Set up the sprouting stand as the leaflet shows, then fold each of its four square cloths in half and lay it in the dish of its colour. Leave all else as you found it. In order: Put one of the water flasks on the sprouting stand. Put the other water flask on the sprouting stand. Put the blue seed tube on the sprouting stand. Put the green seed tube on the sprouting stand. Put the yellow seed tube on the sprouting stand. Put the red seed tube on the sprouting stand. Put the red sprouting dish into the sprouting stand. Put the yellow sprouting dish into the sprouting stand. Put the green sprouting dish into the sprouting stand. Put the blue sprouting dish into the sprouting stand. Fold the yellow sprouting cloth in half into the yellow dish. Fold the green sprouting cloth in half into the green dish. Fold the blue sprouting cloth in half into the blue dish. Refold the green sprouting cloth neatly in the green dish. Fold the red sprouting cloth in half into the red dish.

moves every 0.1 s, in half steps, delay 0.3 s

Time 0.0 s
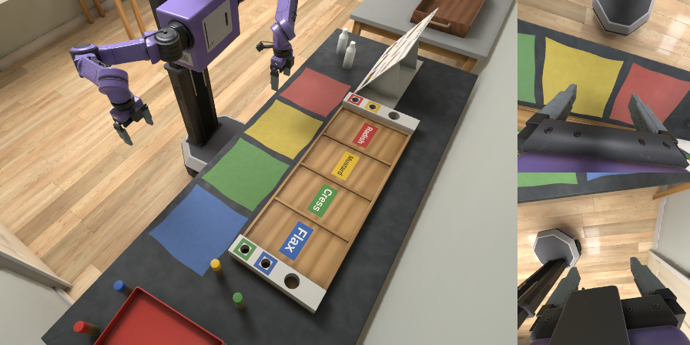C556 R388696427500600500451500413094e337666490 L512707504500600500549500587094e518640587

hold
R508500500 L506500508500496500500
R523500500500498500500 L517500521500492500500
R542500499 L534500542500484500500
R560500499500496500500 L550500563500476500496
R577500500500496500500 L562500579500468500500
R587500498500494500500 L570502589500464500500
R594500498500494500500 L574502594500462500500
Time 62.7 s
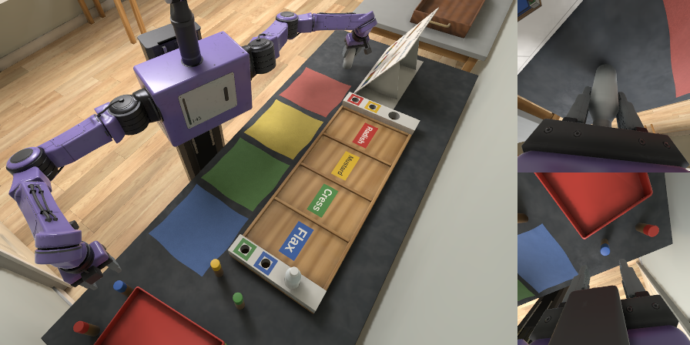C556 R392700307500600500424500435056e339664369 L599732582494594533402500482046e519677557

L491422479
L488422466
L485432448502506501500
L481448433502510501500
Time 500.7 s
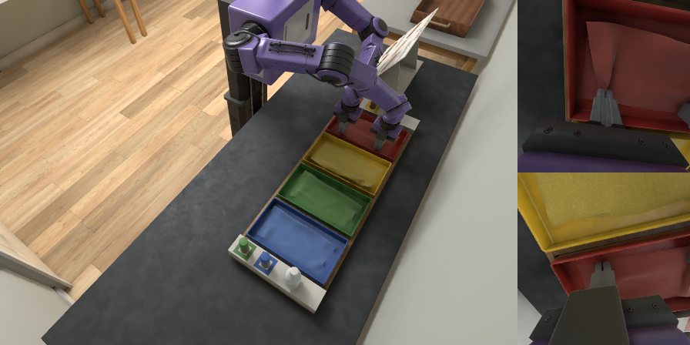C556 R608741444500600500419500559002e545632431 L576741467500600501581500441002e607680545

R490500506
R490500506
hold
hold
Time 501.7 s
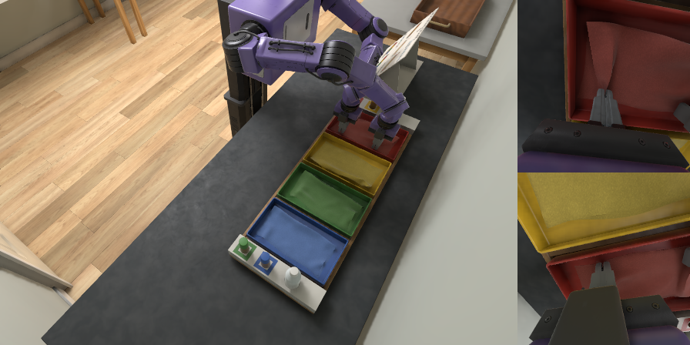C556 R606740445500600500419500559002e544630431 L576741467500600501581500441002e607680545

R500502500 L500502500
hold
R500504500 L500504500
R500504500 L500506500
R500506500
L500506500
R500504500 L500506500
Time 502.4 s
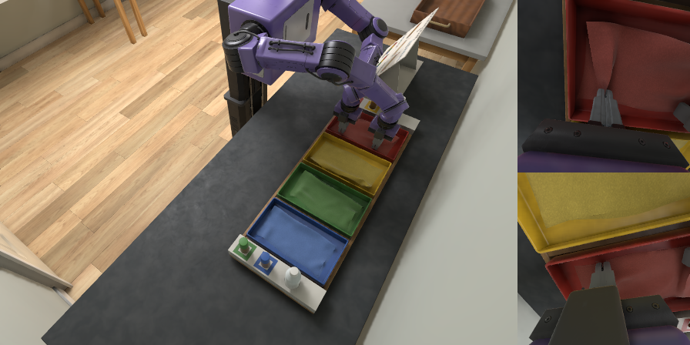C556 R606741446500600500419500559002e544630431 L576741467500600501581500441002e607680545

R500504500500500500511 L498506501500500500511
R505504497 L495504503
R510502492500500500513 L490504506500500500506
R513500491 L490504508
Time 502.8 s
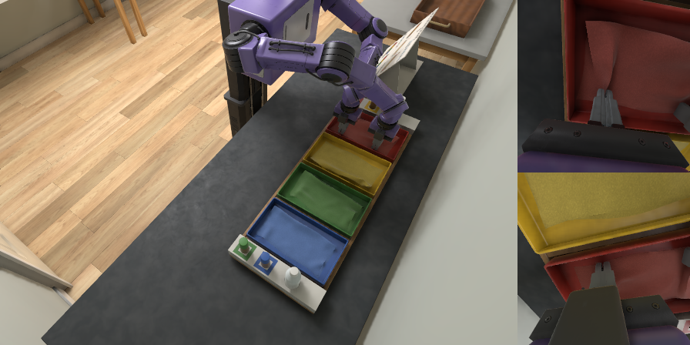C556 R606741445500600500419500559002e545631432 L576742467500600501581500441002e606680545

R513498491500500500505 L490502508500500500505
R510500492 L492500506
R510500492500500500505 L492502506499500502505
R510502492 L492504506
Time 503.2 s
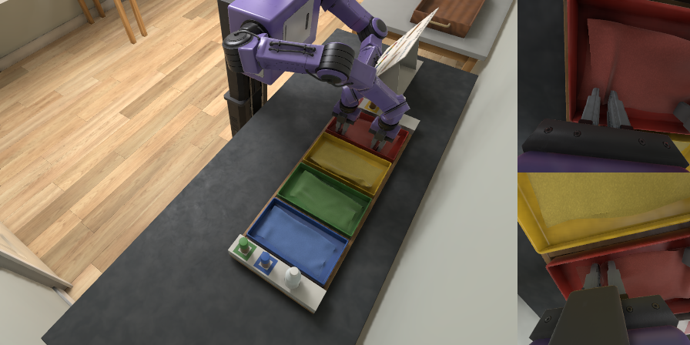C556 R607742445500600500419500559018e545632432 L575742468500600500581500441018e606681545

R510502492500500500505 L492504506500500500505
R510504492 L492502506
R510504494500500500504 L492504506502500501504
R510502492
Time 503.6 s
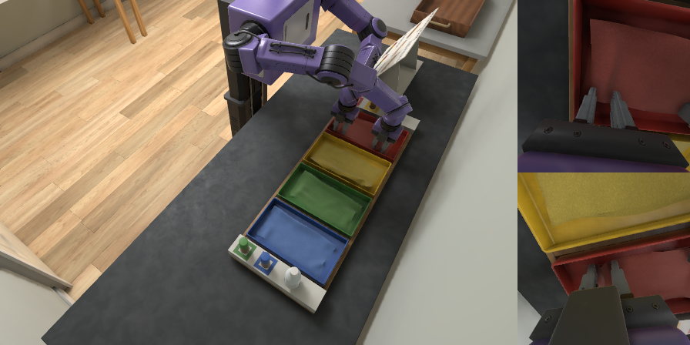C556 R609742444500600500419500559028e545634432 L574742469500600500581500441028e606681546

R508502494 L495504505
R508504494
hold
hold
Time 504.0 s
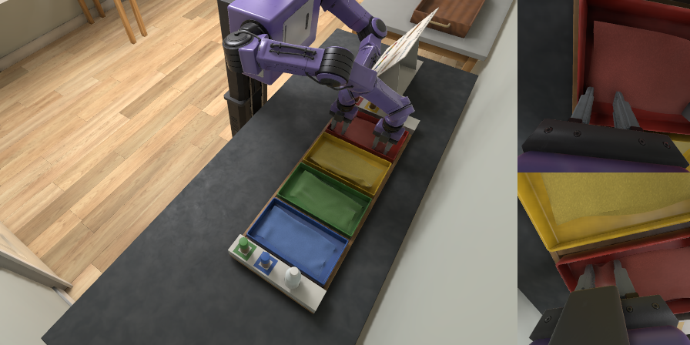C556 R610742443500600500419500559037e545635432 L573742470500600500581500441037e606681546

hold
hold
R501494498 L498496501
R501484498 L498486501
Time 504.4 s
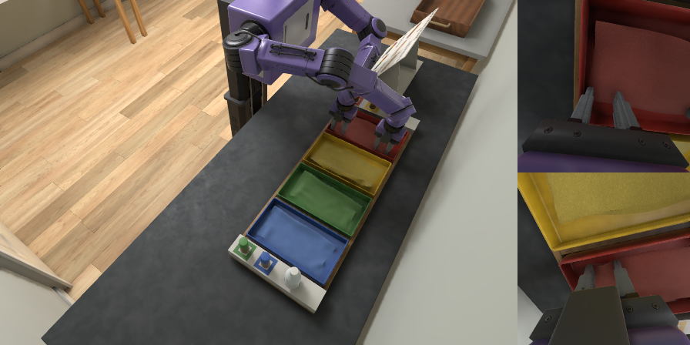C556 R611742442500600500419500559037e545636432 L572742470500600500581500441037e606681546

R499470498 L498472499
R498458499 L499458498
R497448497 L497448495
R495444495 L495444495
R494442492 L494442492
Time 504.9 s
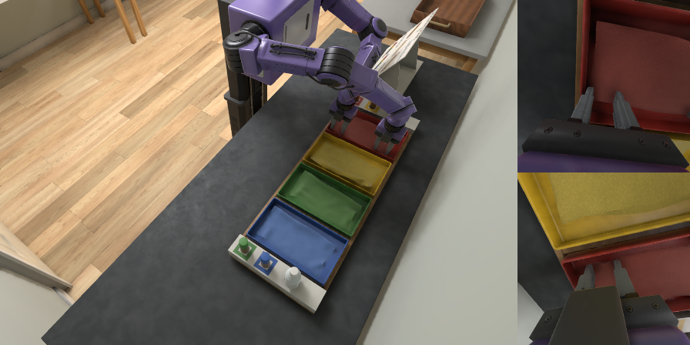C556 R611740442500600500419500559037e545634432 L572740470500600501581501441037e607680546

R494442490e483458485 L494442490
R492442490e480460482 L492440490
R492440490 L492440490
R492440490 L492440490
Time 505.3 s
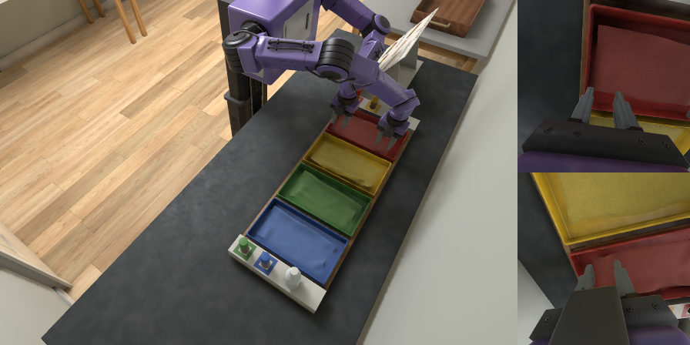C556 R611732441500600500419500559037e544627431 L572732469500600500581501441037e609677544

R492440490 L492442490
R492442490 L492442490
R492442490 L492442490
R492448490 L492446490
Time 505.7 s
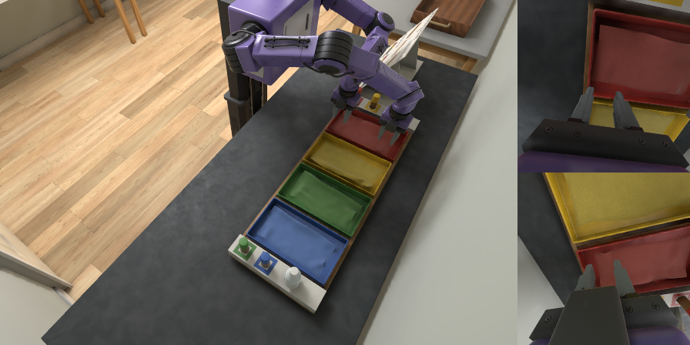C556 R609722439500600500419500559037e540620428 L570722468500600501581501441037e610672541

R494454492 L494452490
R496464493 L496464493
R497474495 L497474495
R499484498
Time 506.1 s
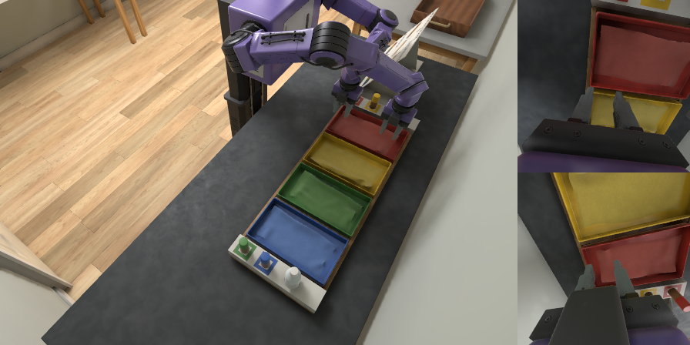C556 R608713438500600500419500559037e537614427 L569713466500600501581501441037e611667538

hold
L500498500
hold
hold
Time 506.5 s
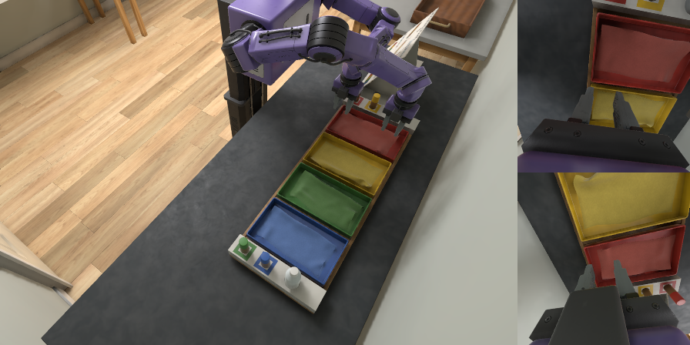C556 R608708437500600500419500559037e536611427 L569708465500600501581501441037e611665536

R498484501500500500516e491492494 L495484505498500499516
R493466504500500500533e486482492 L489466510498500499533
R490452506e481472495 L484452512
R487446509500500500516e480464505 L480448511500500500517
R487448509e480462511 L480448513
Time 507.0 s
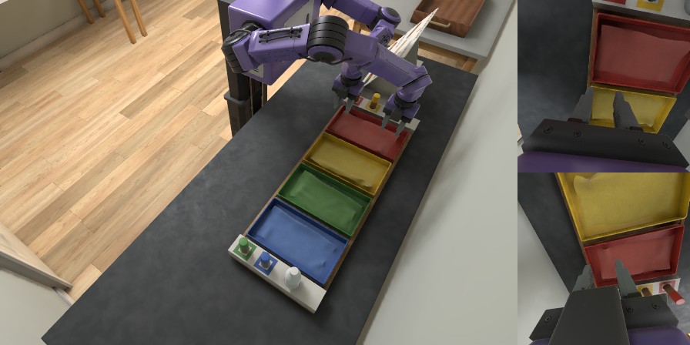C556 R608707437500600500419500559053e535610427 L569707465500600501581501441039e611664536

R490448508500500500508e481460516 L482448512502500501508
R490456506e484466514 L485456510
R493464504 L487464509
hold
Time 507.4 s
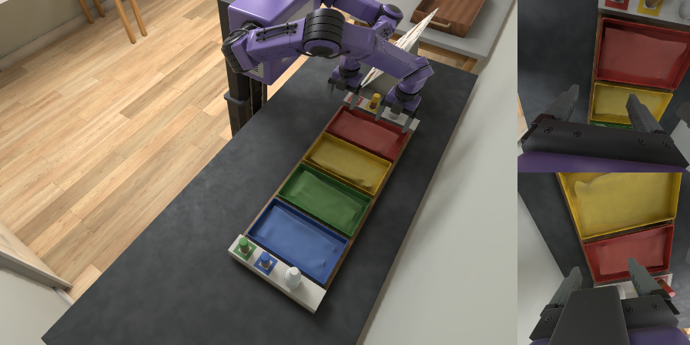C556 R606699438500600500419500559086e532605427 L566699467500600500581500441086e612661535

R498490501
hold
hold
hold
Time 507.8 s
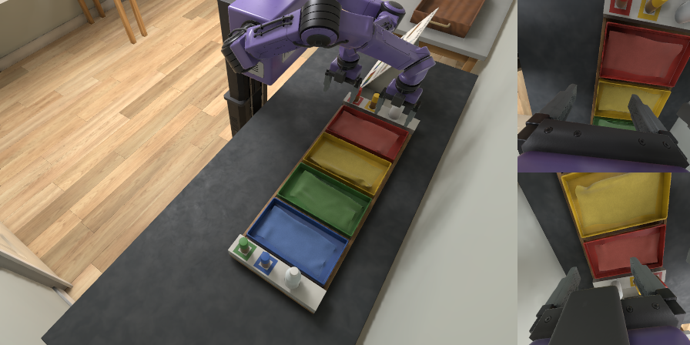C556 R605693439500600500419501559094e530600429 L564693468500600500581500441094e613657534

hold
B498500500
B491500500
B481500500
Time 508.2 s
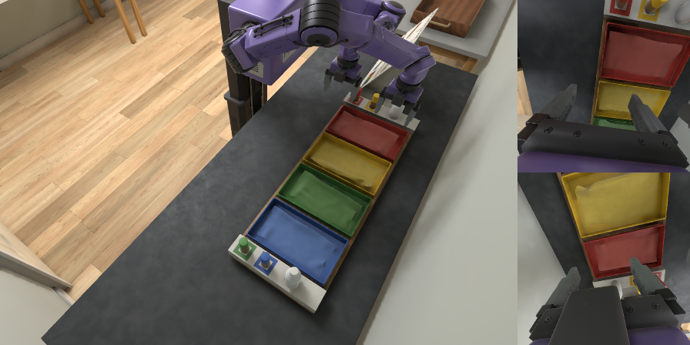C556 R605692439500600500419500559094e530600429 L564693468500600501581501441094e613657534

B470500499
B460500499
L493496504 B451500499
B443500499
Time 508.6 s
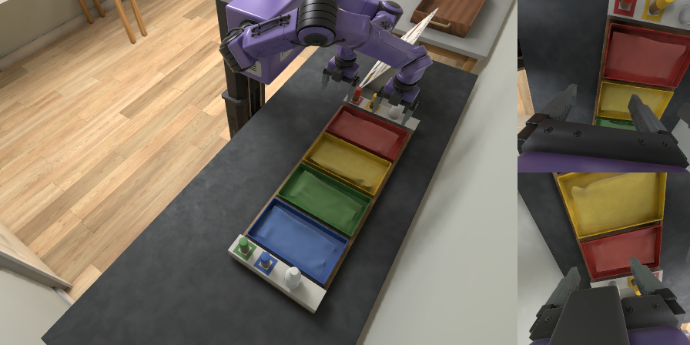C556 R601693441500600500419500559094e527600431 L561693471499600501581501441094e610657536

B437500498
B431500498
B428500499
B426500499
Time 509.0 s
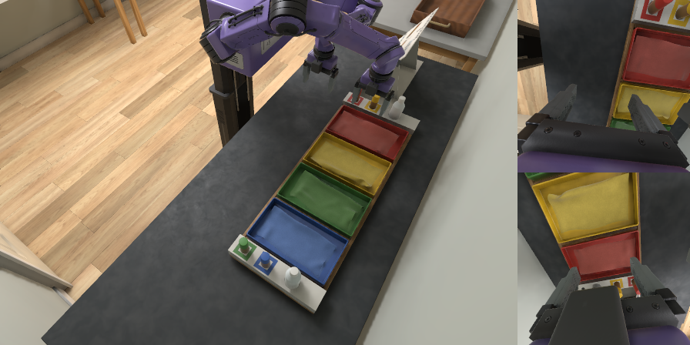C556 R584693453500600500419500559094e512600441 L543693482499600501581501441094e594657546

B426500499
B427500499
B431500499
B435500499
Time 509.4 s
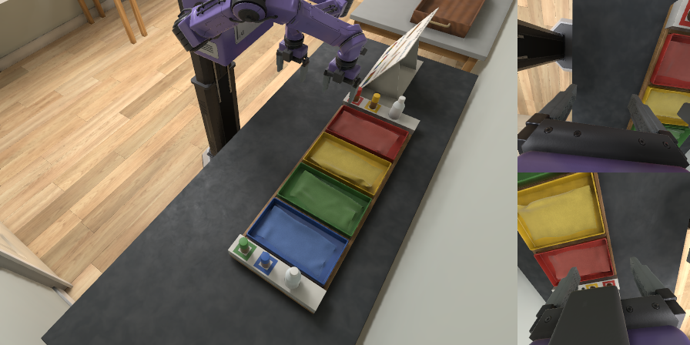C556 R559692469500600500419500559094e488600457 L518693499500600501580501440094e571657561

B441500499
B448500499
B458500500
B467500500
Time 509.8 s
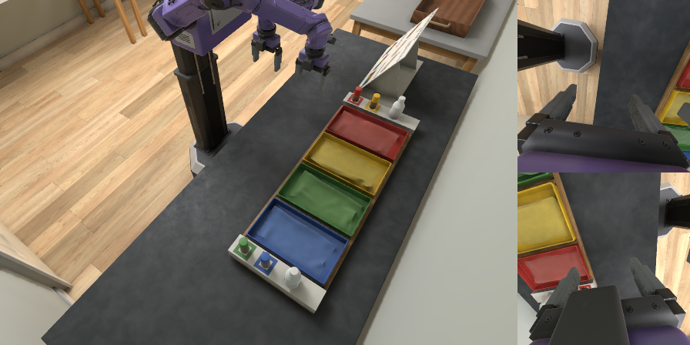C556 R536692484500600500420500560094e464600473 L495693514500600500580500440094e548657577

B477500500
B488500500
hold
hold
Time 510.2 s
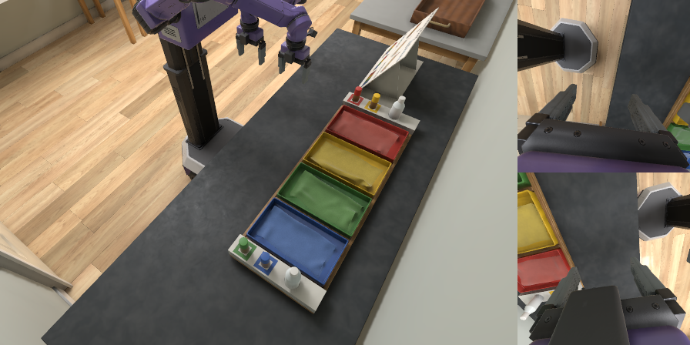C556 R522692494500600500420501560094e449600483 L482692524500600500580500440094e533657587

hold
hold
hold
hold
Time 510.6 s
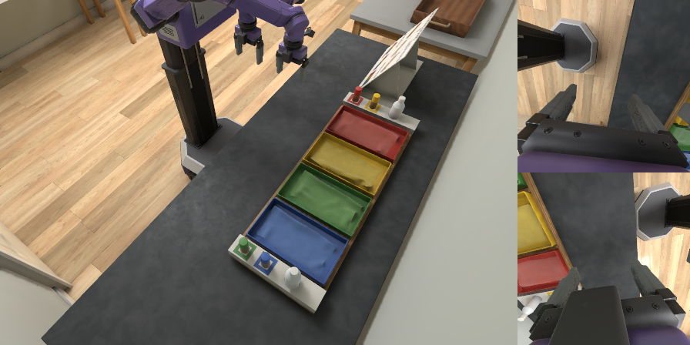C556 R521693494500600500420500560094e446600485 L481693524500600501580501440094e530657589

hold
hold
hold
hold
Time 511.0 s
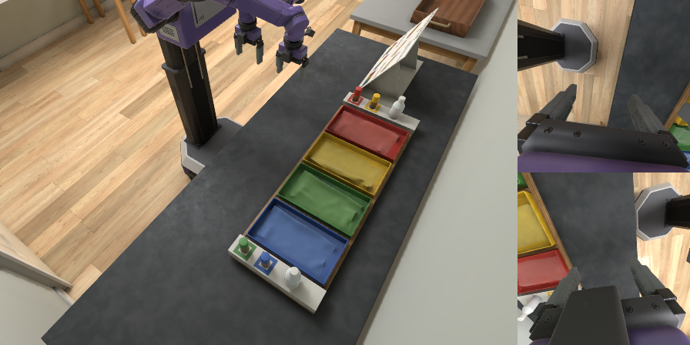C556 R521692494500600500420500560094e447600485 L481693524500600500580501440094e530657589

hold
hold
hold
hold
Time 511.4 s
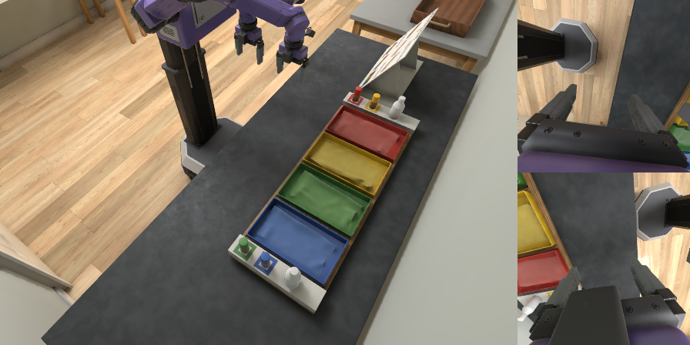C556 R521692494500600500420500560094e447600485 L481693524500600501580501440094e530657589

hold
hold
hold
hold
hold
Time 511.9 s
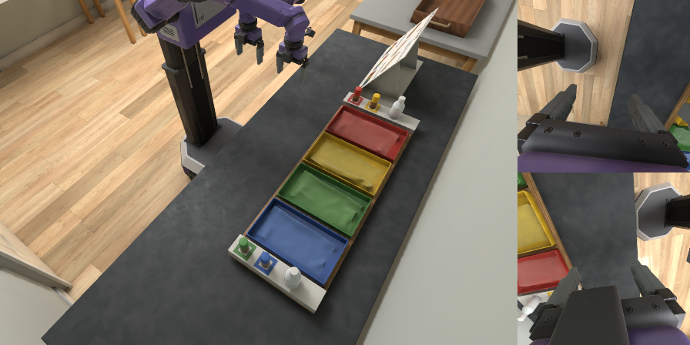C556 R522692494500600500420500560094e447600485 L481693524500600501580501440094e530657589

hold
hold
hold
hold
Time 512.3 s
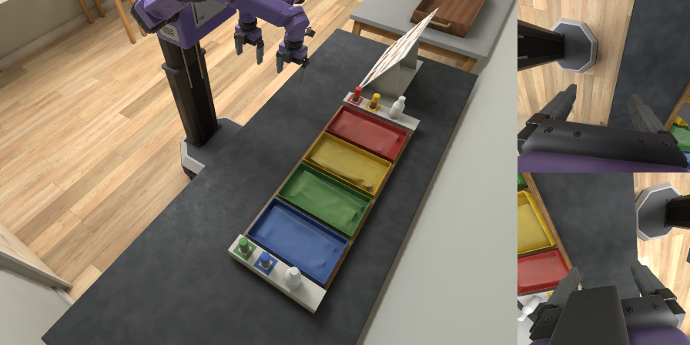C556 R521692494500600500420500560094e447600485 L481693524500600501580501440094e530657589

done
